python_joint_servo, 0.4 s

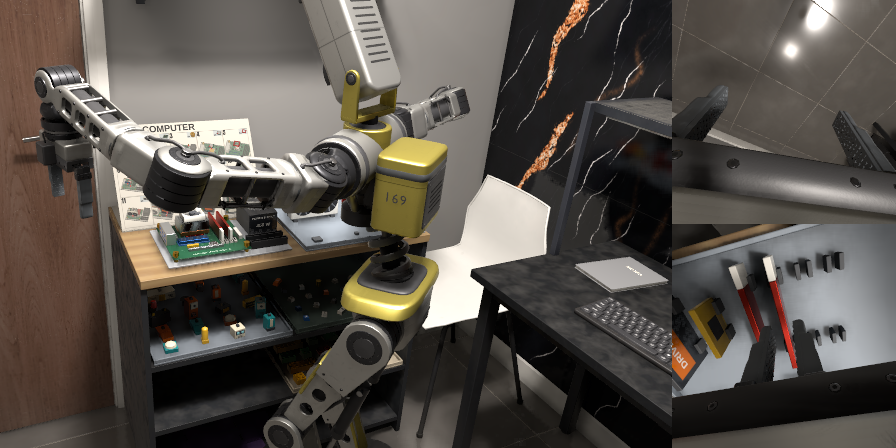R joints 74 108 -99 99 91 -65 -61, 234 -576 69, 0 0 -100, -77 63 0, 20. L joints 122 68 -102 81 -81 109 -98, 432 444 332, 0 0 -100, -92 38 0, 110. Torso joints 407. Base. Camera -400 1227 798, 34 -84 -41, -91 -40 7
right.servo_j([1.284, 1.884, -1.722, 1.724, 1.596, -1.139, -1.058])
right.gripper.move(0.020)
left.servo_j([2.126, 1.182, -1.788, 1.422, -1.407, 1.896, -1.718])
left.gripper.move(0.110)
torso.move(0.407)
base.move(0.000, 0.000, 0.000)

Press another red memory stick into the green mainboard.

right.servo_j([1.265, 1.860, -1.760, 1.706, 1.592, -1.084, -1.053])
